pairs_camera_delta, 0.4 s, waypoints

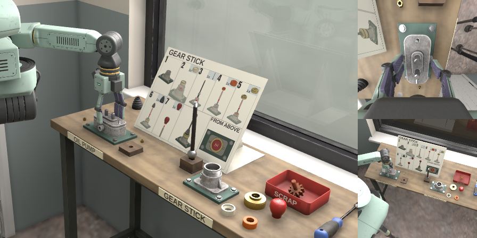R -230 -10 1593, -5 92 40, -72 24 -65, 67. Base. Camera 700, 5 -92 -40

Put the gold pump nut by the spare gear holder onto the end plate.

position x=+19 y=-33 z=-25 rotation rx=-0.1 ry=+2.2 rz=+0.9 grip=-41 | base forward=+0 left=+0 turn_left=+0.0
